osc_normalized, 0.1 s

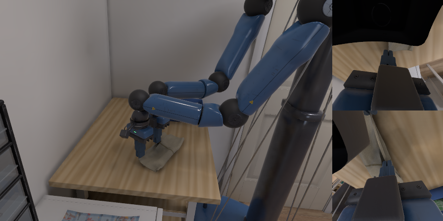R 482 30 50, -3 4 -100, 83 -55 -5, 2. L 544 137 53, -3 2 -100, -77 64 4, 2. Base. Camera 480 828 583, -3 -90 -44, -100 0 6

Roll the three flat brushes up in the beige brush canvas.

[-0.019, 0.010, 0.027, 0.008, -0.003, 0.007, 0.94, -0.023, 0.014, 0.028, -0.007, -0.005, 0.005, 0.94, 0.000, 0.000, 0.000]
